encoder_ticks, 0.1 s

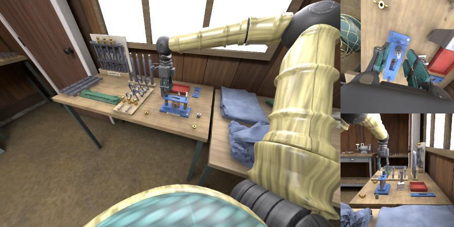R joints 136 43 49 106 -60 -78 -2, 706 -234 156, -1 0 -100, 76 -65 -1, 44. Torso joints 459. Base. Head -21 42. Camera 129 -30 514, 69 -27 -67, -37 -93 0
3593,2541,2610,3250,1363,1160,2020,44,459,0,0,2048,1804,2530

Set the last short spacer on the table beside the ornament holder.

3573,2540,2603,3259,1342,1191,2030,44,460,0,0,2048,1804,2530
